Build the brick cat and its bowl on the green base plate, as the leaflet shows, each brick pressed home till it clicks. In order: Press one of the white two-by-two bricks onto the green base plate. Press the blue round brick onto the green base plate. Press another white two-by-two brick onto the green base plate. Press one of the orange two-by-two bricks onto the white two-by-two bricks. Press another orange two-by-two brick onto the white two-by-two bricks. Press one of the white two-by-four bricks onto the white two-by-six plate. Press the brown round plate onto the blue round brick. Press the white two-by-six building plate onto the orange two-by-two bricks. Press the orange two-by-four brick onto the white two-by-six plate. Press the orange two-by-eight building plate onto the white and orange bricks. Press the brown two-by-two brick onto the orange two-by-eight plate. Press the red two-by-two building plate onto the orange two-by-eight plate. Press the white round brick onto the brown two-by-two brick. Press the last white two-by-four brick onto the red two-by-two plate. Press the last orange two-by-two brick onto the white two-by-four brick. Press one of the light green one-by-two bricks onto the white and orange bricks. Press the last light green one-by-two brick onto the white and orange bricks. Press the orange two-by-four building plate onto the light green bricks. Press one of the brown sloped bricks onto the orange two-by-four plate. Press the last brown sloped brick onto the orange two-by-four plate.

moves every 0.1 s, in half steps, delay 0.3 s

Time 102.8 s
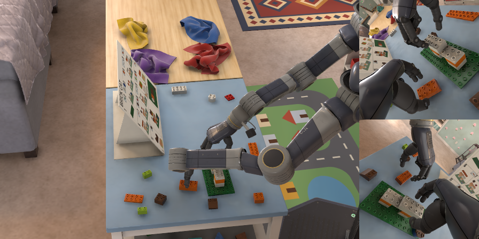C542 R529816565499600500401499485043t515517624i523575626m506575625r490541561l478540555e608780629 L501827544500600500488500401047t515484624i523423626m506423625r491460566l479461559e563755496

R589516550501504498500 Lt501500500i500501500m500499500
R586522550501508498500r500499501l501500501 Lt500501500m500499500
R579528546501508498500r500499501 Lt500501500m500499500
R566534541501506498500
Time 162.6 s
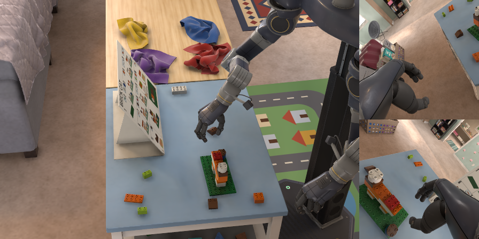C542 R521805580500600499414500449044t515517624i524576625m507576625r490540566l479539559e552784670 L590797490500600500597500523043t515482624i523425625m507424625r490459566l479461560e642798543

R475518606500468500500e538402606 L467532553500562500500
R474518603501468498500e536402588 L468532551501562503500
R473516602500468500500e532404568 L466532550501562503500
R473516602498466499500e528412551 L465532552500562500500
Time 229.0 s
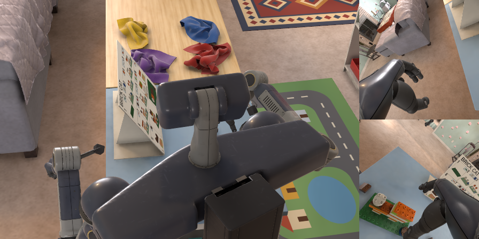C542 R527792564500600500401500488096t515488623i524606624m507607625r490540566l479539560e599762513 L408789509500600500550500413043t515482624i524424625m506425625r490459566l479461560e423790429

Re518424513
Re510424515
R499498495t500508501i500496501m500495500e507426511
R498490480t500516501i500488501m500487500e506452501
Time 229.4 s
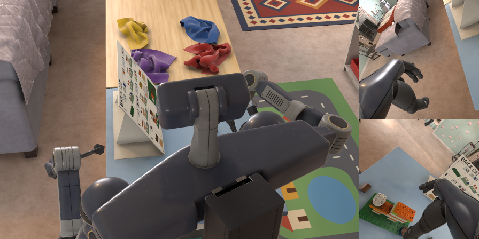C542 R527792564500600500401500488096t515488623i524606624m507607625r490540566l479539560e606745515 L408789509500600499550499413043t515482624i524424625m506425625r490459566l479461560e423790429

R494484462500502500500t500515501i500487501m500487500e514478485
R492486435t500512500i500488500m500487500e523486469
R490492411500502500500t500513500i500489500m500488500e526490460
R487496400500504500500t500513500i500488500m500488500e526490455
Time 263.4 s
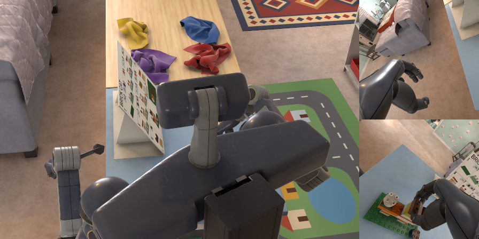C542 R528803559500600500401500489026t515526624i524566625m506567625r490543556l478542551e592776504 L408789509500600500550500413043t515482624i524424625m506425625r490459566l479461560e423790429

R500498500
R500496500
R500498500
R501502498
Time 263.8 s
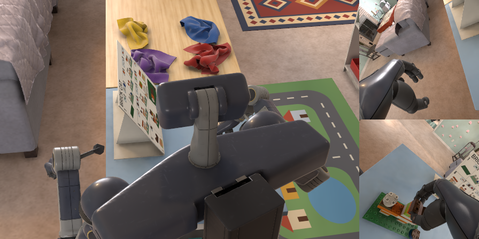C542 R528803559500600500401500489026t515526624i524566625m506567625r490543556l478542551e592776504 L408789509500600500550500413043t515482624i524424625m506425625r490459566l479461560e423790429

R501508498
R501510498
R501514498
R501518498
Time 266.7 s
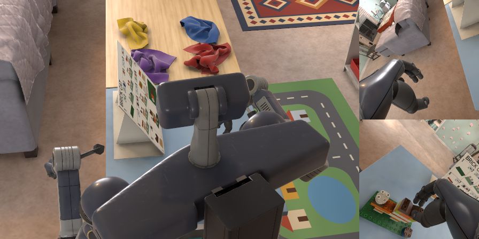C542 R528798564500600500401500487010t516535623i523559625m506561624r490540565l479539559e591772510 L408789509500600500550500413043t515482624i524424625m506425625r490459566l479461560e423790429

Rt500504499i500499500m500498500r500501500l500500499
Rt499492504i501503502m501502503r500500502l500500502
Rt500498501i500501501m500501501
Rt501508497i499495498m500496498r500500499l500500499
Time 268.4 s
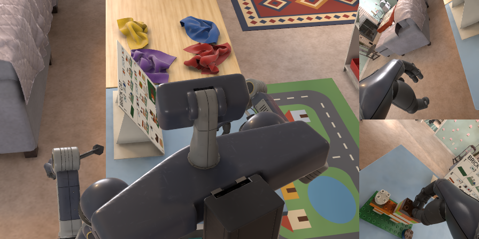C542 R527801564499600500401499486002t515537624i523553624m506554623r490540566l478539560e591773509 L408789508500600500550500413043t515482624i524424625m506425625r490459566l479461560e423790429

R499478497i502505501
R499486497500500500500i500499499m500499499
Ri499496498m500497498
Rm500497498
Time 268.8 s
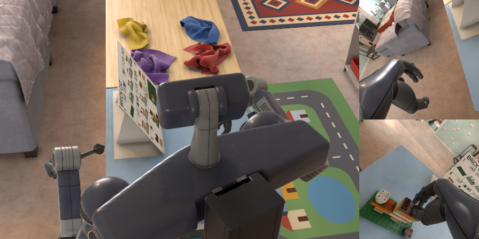C542 R528798564500600500401500486009t515537624i525561627m506561627r490540566l478539560e591772510 L408789509500600499550499413043t515482624i524424625m506425625r490459566l479461560e423790429

Rm500498499
R502488497t500491500i500508500m500508500
R505470496t500483500i500517500m500516500
R522452494t500476500i499520500m500520500
R546438492t500480500i500519500m500519500e527472502
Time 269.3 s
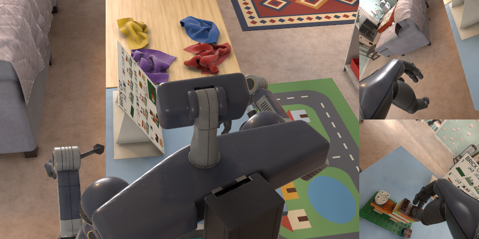C542 R528797564500600500401500486006t515536624i524558625m506558625r490540566l478539560e592772511 L408789509500600500550500413043t515482624i524424625m506425625r490459566l479461560e423790429

R566436490i500512500e534468494
R576440489e543458486
R574448488e547452483
R569454489e541458482
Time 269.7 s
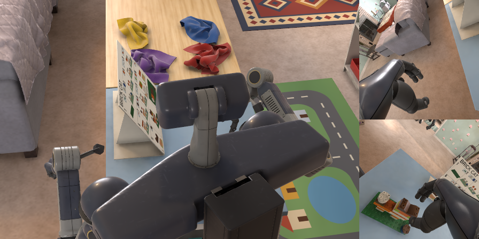C542 R535786563500600500401500486053t515512625i524581625m506581626r490540566l478539560e597766511 L408789509500600499550499413043t515482624i524424625m506425625r490459566l479461560e423790429

R556464491e535458483
R538474494e528464488
R521484496e515480495
hold
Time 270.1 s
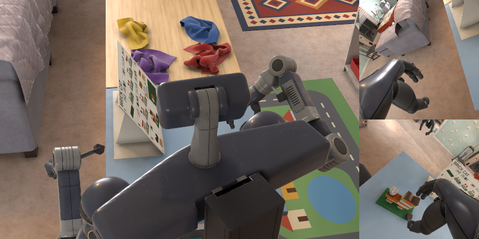C542 R549776561500600500401500486060t515509625i524584625m506584626r490540566l478539560e604759507 L408789509500600500550500413043t515482624i524424625m506425625r490459566l479461560e423790429

hold
R499500497
hold
hold
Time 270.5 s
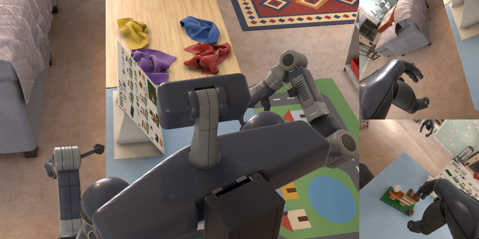C542 R555772561500600500401500486060t515509625i524584625m506584626r490540566l478539560e608754506 L408789509500600500550500413043t515482624i524424625m506425625r490459566l479461560e423790430

hold
hold
hold
hold
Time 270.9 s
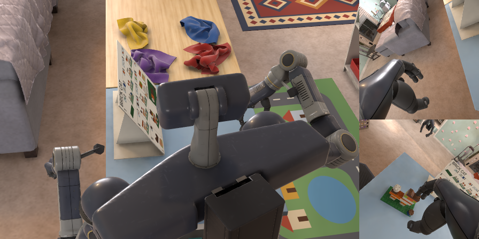C542 R555772561500600499401500486060t515509625i524584625m506584626r490540566l478539560e608754506 L408789509500600500550500413043t515482624i524424625m506425625r490459566l479461560e423790429

hold
hold
hold
hold
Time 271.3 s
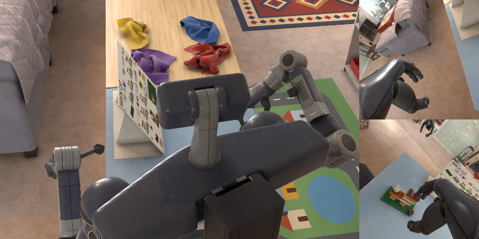C542 R555772561500600499401500486060t515509625i524584625m506584626r490540566l478539560e608754506 L408789509500600500550500413043t515482624i524424625m506425625r490459566l479461560e423790429

done
